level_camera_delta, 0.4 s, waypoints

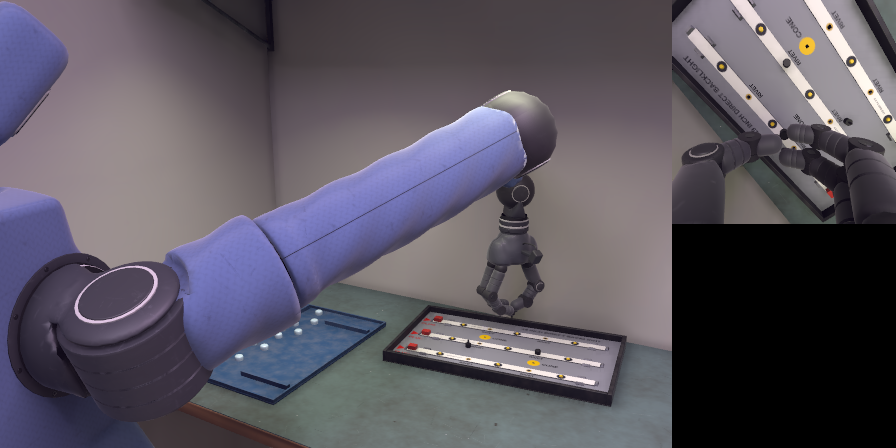R 355 566 1347, -1 100 -1, -94 -1 -33, 0, tips 0 -14 159, 15 13 161, -15 5 158. Base. Camera 635, -1 26 97, 100 3 0

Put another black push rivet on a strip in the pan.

R568524486500501499500t500505496i500491495m500501500 B500500500
